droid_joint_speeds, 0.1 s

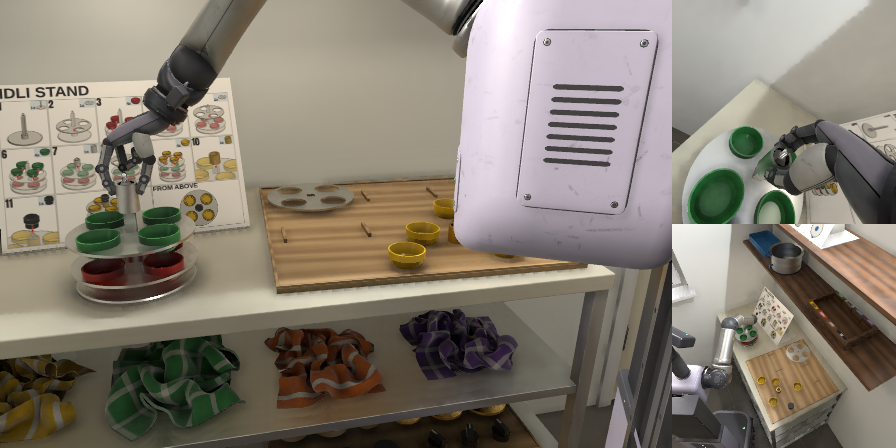R joints 127 4 -14 80 71 -37 -78, 611 -180 147, -6 24 -97, 96 29 1, 23, tips 12 24 104, 20 59 105, 5 60 105, -9 37 47. Torso joints 796. Base. Camera 91 471 384, 28 -89 -35, -95 -30 0

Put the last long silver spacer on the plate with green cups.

[-0.15, 0.02, 0.01, -0.05, 0.14, 0.03, -0.15, 0.89, 0.000, 0.000, 0.000, 0.000, 0.000, 0.000, 0.000, 0.000, 0.000, 0.000, 0.000, 0.000, 0.000, 0.000, 0.000, 0.00]
